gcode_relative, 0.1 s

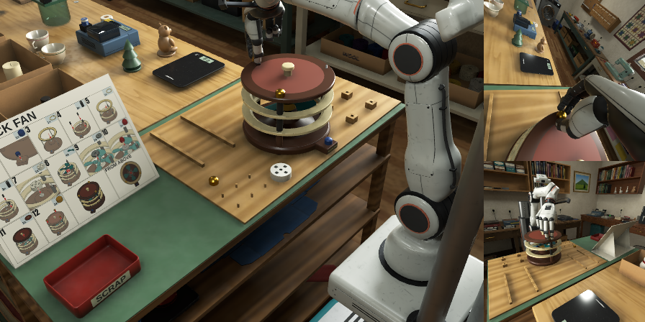R 675 -93 218, -1 -1 -100, 76 -64 0, 20, tips 21 48 177, 33 88 179, 9 89 178, -14 57 94, -31 55 84. Base. Camera -240 860 883, 56 -54 -62, -71 -70 -3

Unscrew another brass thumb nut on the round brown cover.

G91 G1 X0.0 Y-0.1 Z-0.5 A-0.1 B0.0 C7.0 S2.4
M100 (thumb) 0.6 4.5 -1.0
M100 (index) -0.3 -2.4 -0.4
M100 (middle) 0.0 -2.2 -0.8
M100 (ring) 0.0 0.0 -1.5
M100 (little) 0.3 1.3 -2.6
